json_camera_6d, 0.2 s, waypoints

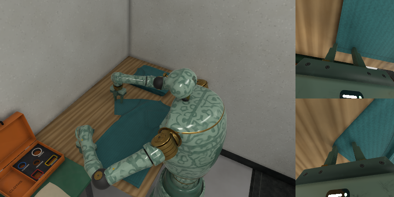R -216 14 1757, -5 75 66, 88 34 -32, 44. L -346 336 1379, -6 75 66, 89 34 -31, 44. Base. Camera 1203, 6 -75 -66
{"right": {"position": [-0.216, 0.014, 1.757], "rotation": [0.463, -0.570, 0.679, 0.885, 0.343, -0.315], "gripper": 0.044}, "left": {"position": [-0.346, 0.336, 1.379], "rotation": [0.456, -0.565, 0.688, 0.888, 0.342, -0.307], "gripper": 0.044}, "base": [0.000, 0.000, 0.000]}

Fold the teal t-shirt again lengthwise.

{"right": {"position": [-0.216, 0.017, 1.760], "rotation": [0.464, -0.570, 0.679, 0.884, 0.344, -0.315], "gripper": 0.044}, "left": {"position": [-0.347, 0.340, 1.381], "rotation": [0.455, -0.566, 0.688, 0.889, 0.342, -0.306], "gripper": 0.044}, "base": [0.000, 0.000, 0.000]}
